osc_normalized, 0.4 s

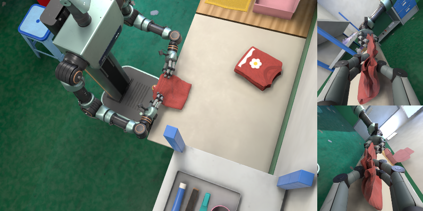R 393 -75 91, -8 98 -19, 61 20 76, 3, tips 0 -11 144, 12 8 145, -12 9 146. L 380 50 90, 21 -97 -14, -64 -3 -77, 3, tips 0 11 144, 12 -9 145, -12 -10 146. Base. Camera 886 -453 1695, -27 19 -94, 88 45 -16

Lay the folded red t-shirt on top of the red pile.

[0.101, 0.014, 0.184, -0.043, 0.356, 0.000, 1.00, 0.000, 0.000, 0.000, 0.000, 0.000, 0.000, 0.000, 0.000, 0.000, 0.092, 0.015, 0.179, -0.093, 0.351, 0.052, 1.00, 0.000, 0.000, 0.000, 0.000, 0.000, 0.000, 0.000, 0.000, 0.000, 0.000, 0.000, 0.000]
